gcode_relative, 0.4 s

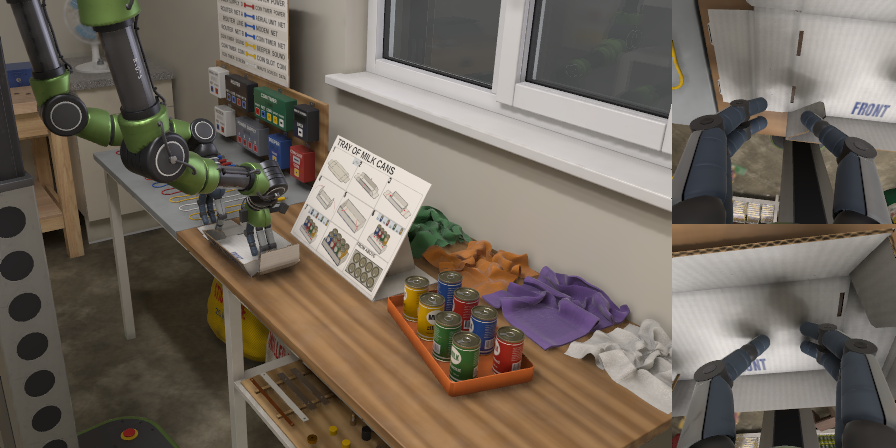R 464 -88 820, 1 -1 -100, -10 -99 1, 33, tips 0 -24 145, 12 26 147, -12 25 147. L 440 90 853, 1 5 -100, -10 -99 -5, 37, tips 0 27 145, 12 -26 147, -12 -26 146. Base. Camera -440 -1438 1638, 59 69 -41, 76 -65 1

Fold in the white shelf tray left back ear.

T1 G91 G1 X0.0 Y0.0 Z0.0 A0.0 B0.0 C0.0 S59.2
T1 M100 (thumb) 0.0 -2.6 -0.9
T2 G91 G1 X84.0 Y31.7 Z17.9 A0.0 B0.0 C0.0 S36.8
